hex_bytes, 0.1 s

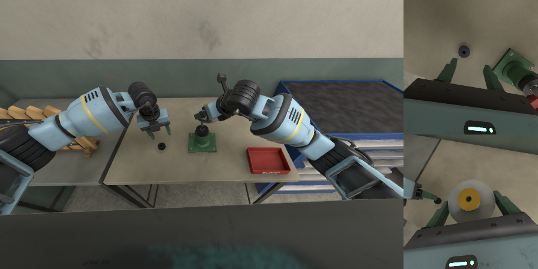R 26 356 419, -39 71 59, 83 0 55, 98. L -180 456 384, 3 100 8, 95 -6 30, 61. Base. Head -2 50. Camera 560, 0 77 64, 100 0 0

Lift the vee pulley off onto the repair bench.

78E9267FF7A17FE8622E97F18B67957918989046CD800800800800800
